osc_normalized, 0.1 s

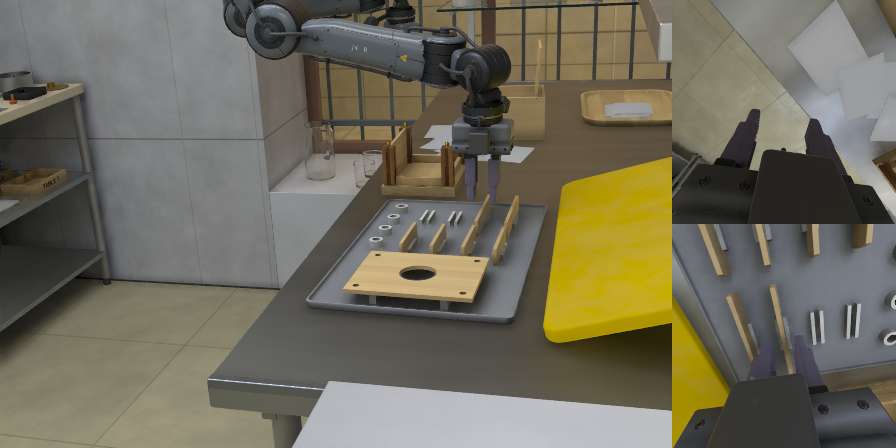R 503 -396 61, -1 0 -100, -94 33 1, 26. L 436 289 142, 0 1 -100, 38 -92 0, 56. Base. Camera 264 -1773 523, -1 94 -34, 100 -2 -7

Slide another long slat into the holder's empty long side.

[0.000, 0.000, 0.000, 0.000, 0.000, 0.000, 0.45, 0.000, 0.000, 0.000, 0.000, 0.000, 0.000, -0.19, 0.000, 0.000, 0.000]
